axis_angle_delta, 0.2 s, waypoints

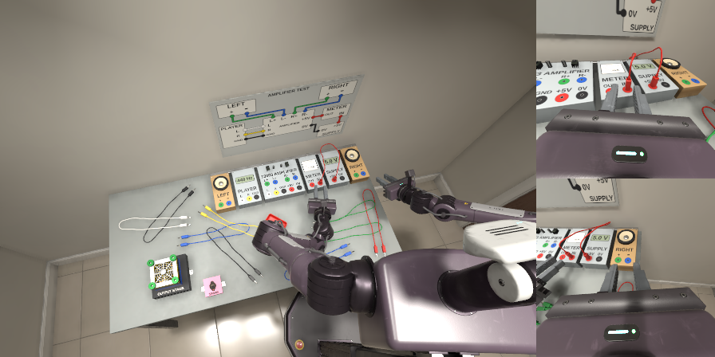R 551 -100 965, 74 34 -59, 41 -91 -1, 27. L 539 142 877, 97 -3 -26, -3 -100 0, 27. Base. Camera -19 360 2067, 45 1 -89, 2 -100 0

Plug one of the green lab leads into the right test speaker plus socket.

right position: -1.1 1.8 -0.7; rotation: 0.64 0.67 -0.39 11.9
left position: -3.0 2.3 0.9; rotation: 0.51 0.48 -0.71 10.6
base: 0.0 0.0 0.0
